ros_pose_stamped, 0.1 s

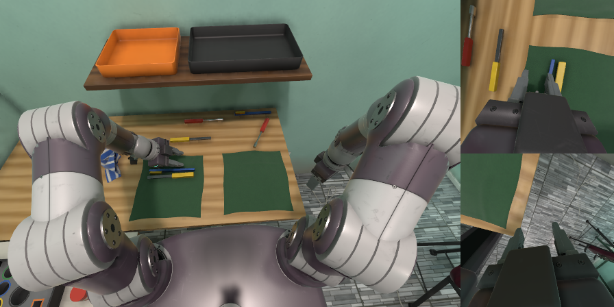R 287 -337 851, 1 0 -100, 47 -88 0, 60. L 442 149 818, 22 -51 -83, -96 2 -27, 36. Base. Head -6 56. Camera 12 -7 1472, 55 -5 -83, -10 -100 0
right_pose: {position: {x: 0.2868, y: -0.3372, z: 0.8511}, orientation: {x: 0.970, y: 0.244, z: 0.004, w: 0.001}}
right_gripper: {position: 0.0600}
left_pose: {position: {x: 0.4423, y: 0.1490, z: 0.8182}, orientation: {x: 0.642, y: -0.709, z: 0.276, w: 0.094}}
left_gripper: {position: 0.0362}
base: {forward: 0.0000, left: 0.0000, turn_left: 0.000}
head: {pan: -0.099, tilt: 0.980}

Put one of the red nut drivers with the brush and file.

right_pose: {position: {x: 0.2867, y: -0.3373, z: 0.8353}, orientation: {x: 0.970, y: 0.244, z: 0.005, w: 0.000}}
left_pose: {position: {x: 0.4427, y: 0.1491, z: 0.8187}, orientation: {x: 0.642, y: -0.709, z: 0.276, w: 0.095}}
head: {pan: -0.097, tilt: 0.979}
